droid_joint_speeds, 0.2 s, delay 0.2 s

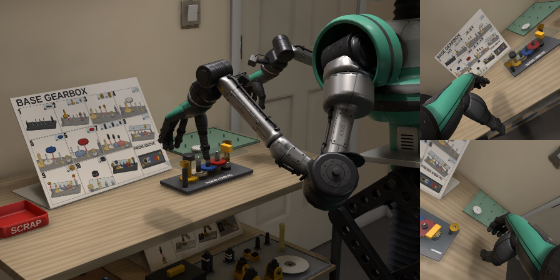R joints 69 12 -65 100 27 -99 67, 513 55 170, 0 0 -100, 100 0 0, 45, tips 15 17 124, 21 77 125, 4 77 125, -12 78 122, -27 80 109. L joints -21 33 58 134 63 -91 -8, 316 456 173, 0 0 -100, -100 0 0, 96, tips 15 12 123, 21 -106 124, 4 -106 125, -13 -107 122, -28 -104 102. Torso joints 233. Base. Camera -712 1287 580, 73 -63 -28, -66 -75 0

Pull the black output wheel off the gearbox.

[0.00, 0.01, 0.00, 0.01, 0.00, 0.00, 0.00, 0.53, 0.000, 0.000, 0.000, 0.000, 0.000, 0.000, 0.000, 0.000, 0.000, 0.000, 0.000, 0.000, 0.000, 0.000, 0.000, 0.00, 0.00, 0.00, 0.01, 0.00, 0.00, 0.01, 0.00, 0.000, 0.000, 0.000, 0.000, 0.000, 0.000, 0.000, 0.000, 0.000, 0.000, 0.000, 0.000, 0.000, 0.000, 0.000, 0.000, -0.029, 0.185, 0.32]
